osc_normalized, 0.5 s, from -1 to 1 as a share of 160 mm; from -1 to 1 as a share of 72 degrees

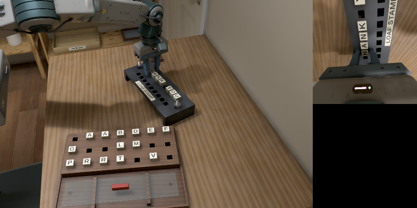R 687 -57 60, -1 0 -100, -98 -22 1, 30. Camera 448 -896 697, 21 70 -68, 95 -31 -2

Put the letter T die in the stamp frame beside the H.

[-0.081, -0.132, 0.135, 0.000, 0.001, 0.027, 0.46]
